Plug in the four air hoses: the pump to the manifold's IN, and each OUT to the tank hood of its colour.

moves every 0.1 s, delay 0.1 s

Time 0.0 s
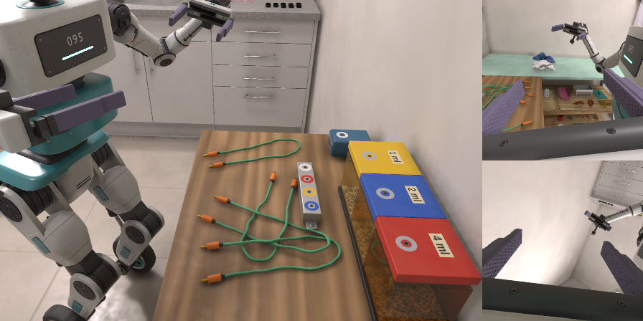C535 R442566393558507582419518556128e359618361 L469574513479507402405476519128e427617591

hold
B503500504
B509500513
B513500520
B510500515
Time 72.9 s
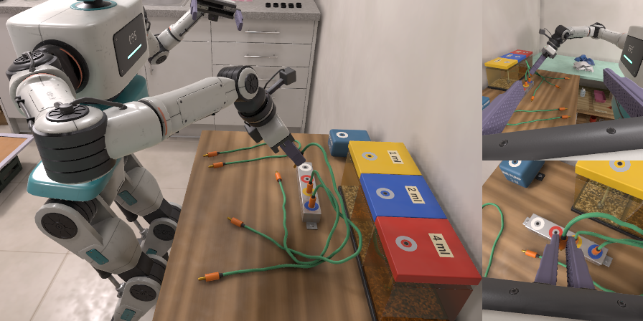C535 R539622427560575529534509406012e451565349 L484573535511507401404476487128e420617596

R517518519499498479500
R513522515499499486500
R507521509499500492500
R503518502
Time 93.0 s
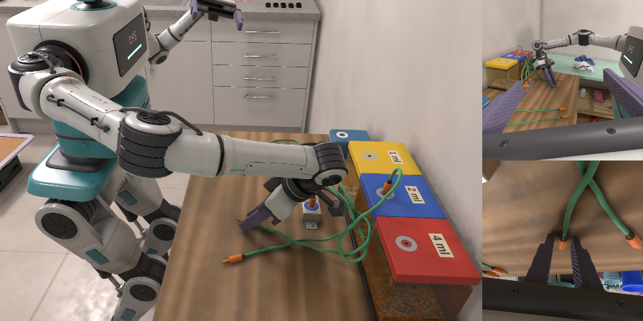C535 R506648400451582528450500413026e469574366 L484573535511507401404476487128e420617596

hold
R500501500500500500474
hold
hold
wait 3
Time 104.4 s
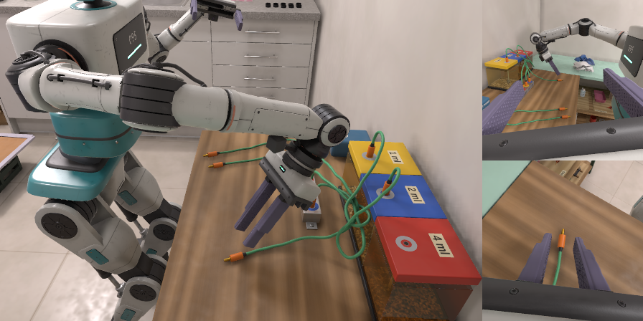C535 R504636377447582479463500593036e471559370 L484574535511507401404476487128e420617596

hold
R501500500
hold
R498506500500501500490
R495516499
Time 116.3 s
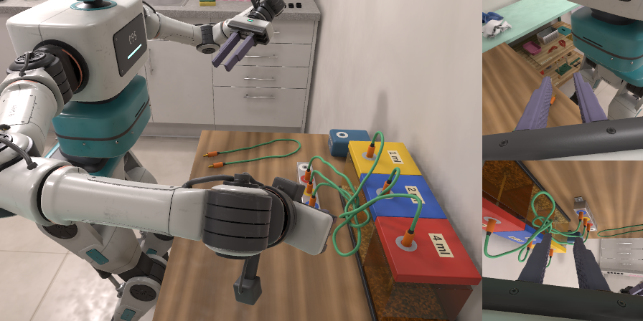C535 R528605364535559573410500543036e433569340 L488600492438551441432502573036e476599577

R489513511502485499500 L503538466504523495500e532483459
R493508506501492500500 L502540468503522496500e528483457
L500542471503521497500e523483457
L499542474502516498500e517486462
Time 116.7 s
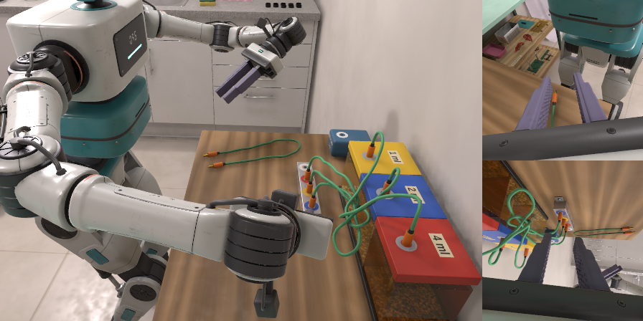C535 R526607366528557577406500534036e437570342 L488615480425556465458501591036e489592558

R501500500500500500500 L498540476501510499500e510494469
L497536481500504499500e503504481
L496531486
L495525491
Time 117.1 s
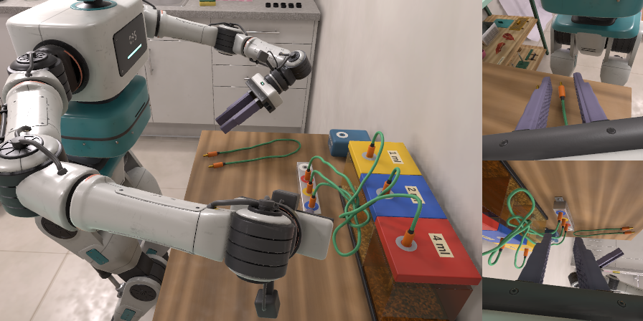C535 R526607366528557577406500534036e437570342 L487631471422557473467500594036e491593547

L495518494
L497510497
hold
hold
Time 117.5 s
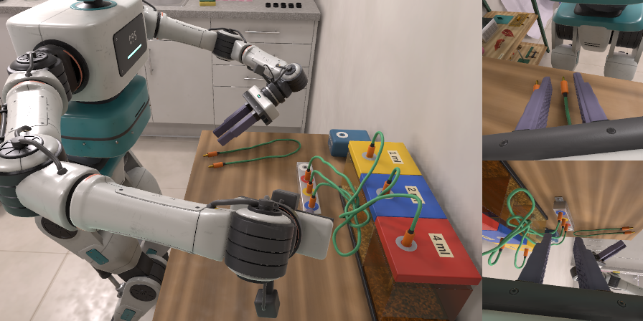C535 R526607366528557577406500534036e437570342 L486636470423557472466500594036e490595547

hold
L496510498500501500490
L492520497500502500500
L491523497
L492520497
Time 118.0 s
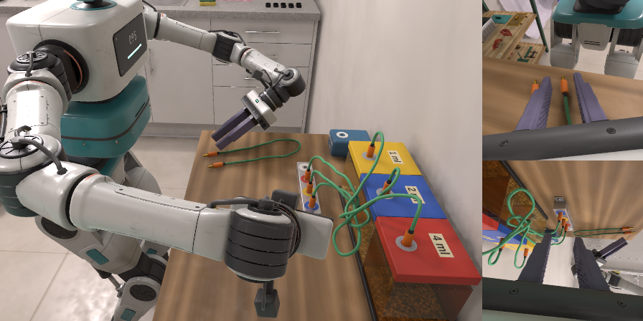C535 R526607366528557577406500534036e437570342 L484642469422557474468500595036e489599546

L494515497
L496510498
L498505499
hold
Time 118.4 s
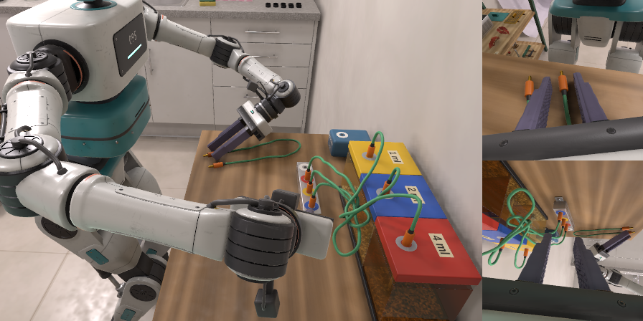C535 R526607366528557577406500534036e437570342 L481647468422557474468500595028e488601545

hold
L500501499500500500474
hold
hold
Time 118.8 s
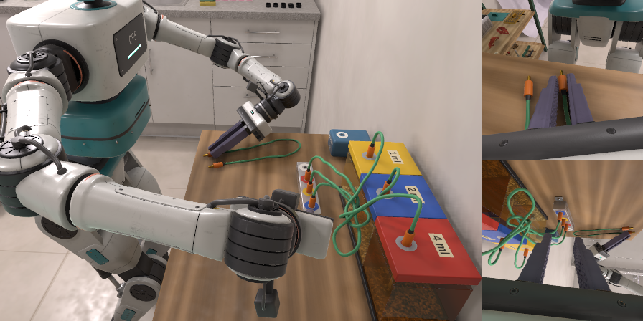C535 R526607366528557577406500534036e437570342 L481647468422557474468500595012e488601545

hold
hold
hold
L502491500
L506479500500500499500
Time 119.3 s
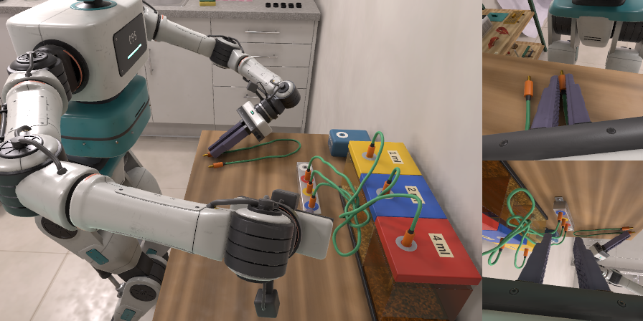C535 R526607366528557577406500534036e437570342 L482646468422557474468500595011e489600545

L516470501499500495500
L525468502497501490500
L536470503494502483500
L543474504491503477500
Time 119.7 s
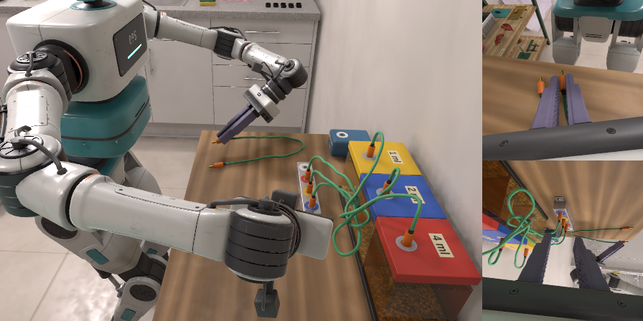C535 R526607366528557577406500534036e437570342 L492633469431567472470510595011e492591547

L548479504491504473500
L551482504493504471500
L554484504494505471500
L556486505495506471500
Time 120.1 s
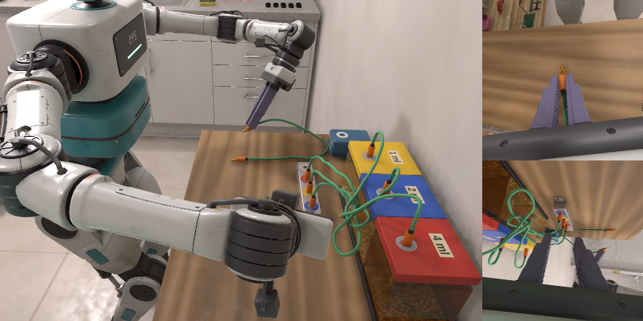C535 R526607366528557577406500534036e437570342 L517624471466588466489532594011e493580550

L557489506497506471500e502479504
L558490506499507471500
L558492506500507471500
L557494506501507470500
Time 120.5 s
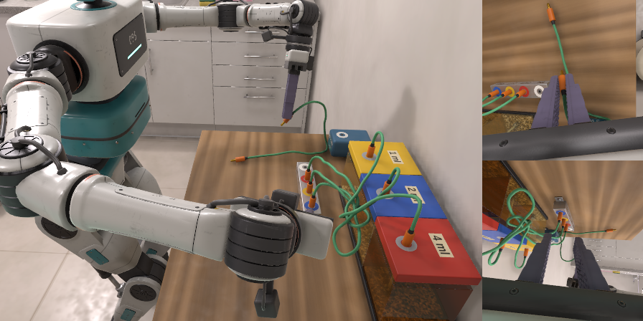C535 R526607366528557577406500534036e437570342 L540620473498594466510534594011e493573552

L554497506503507470500
L551499505505507471500
L547502505506507471500
L542504506507506473500
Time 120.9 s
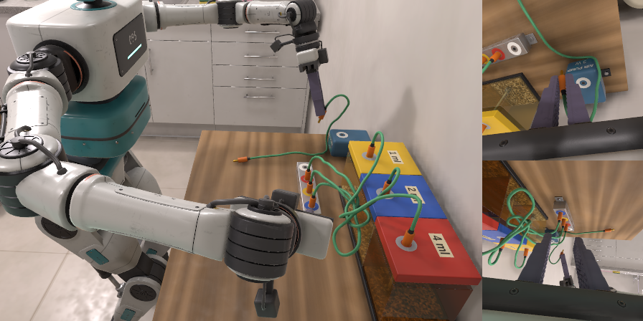C535 R526607366528557577406500534036e437570342 L562619476536589471533517593011e493572554

L535510505506504478500
L528515503505503483500
L516518502503502490500
L505517501
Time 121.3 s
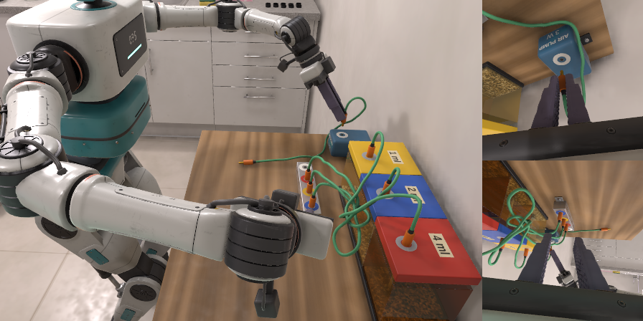C535 R526607366528557577406500534036e437570342 L574625477556579475540500592011e492576555

L500511501
hold
hold
hold
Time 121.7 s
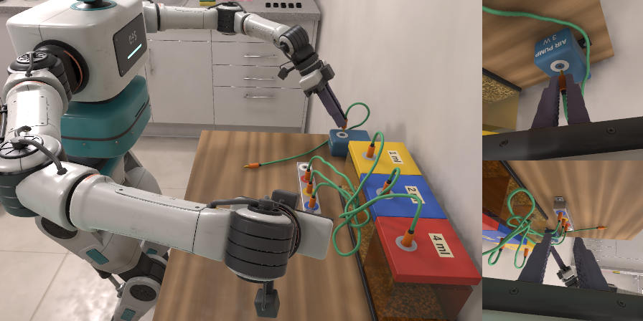C535 R526607366528557577406500534036e437570342 L574627478556579475540500592011e492577555

hold
hold
hold
L500501498501500502500
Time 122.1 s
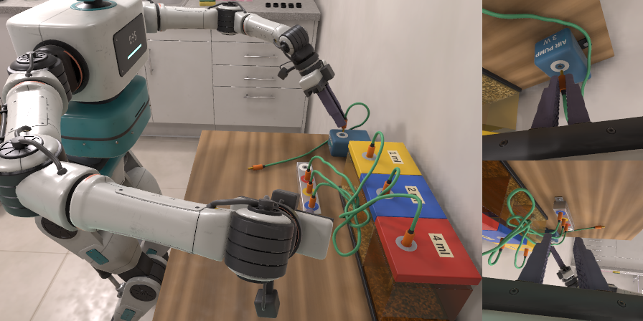C535 R526607366528557577406500534036e437570342 L574627478556579475540500592011e492577555

L500503497502501504500
L500505498
L500506500
L500507501
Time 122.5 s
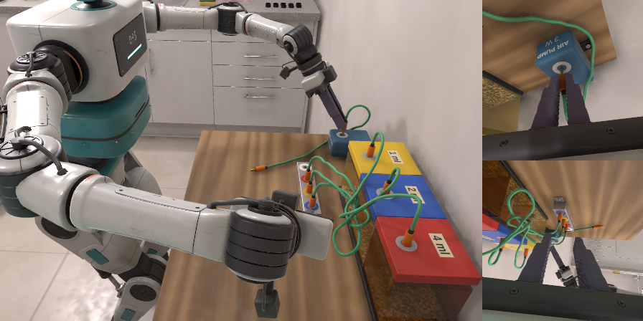C535 R526607366528557577406500534036e437570342 L574629477553581476541500591011e493577553

L500507500
L500508500501500500500
R500500500 L500510501501500501500
L500509501
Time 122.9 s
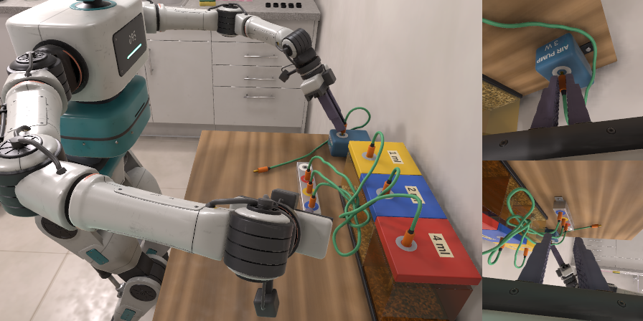C535 R526607366528557577406500534036e437570342 L574631477553581476541500591012e493578553

hold
hold
hold
L499510501501500502500
